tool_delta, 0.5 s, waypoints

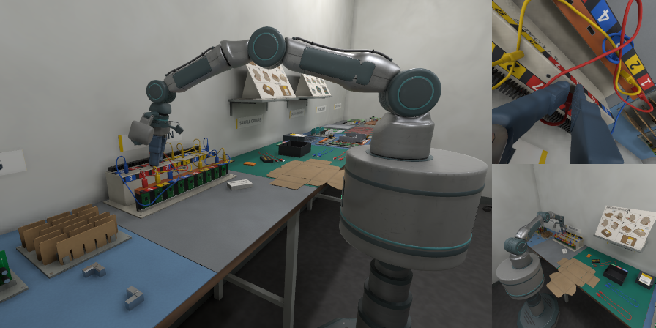R -328 249 924, -19 98 0, -8 -1 -100, 9. Base. Camera 1177, 0 27 96, 100 0 0

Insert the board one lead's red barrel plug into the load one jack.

R500500500500501500511 B500500500
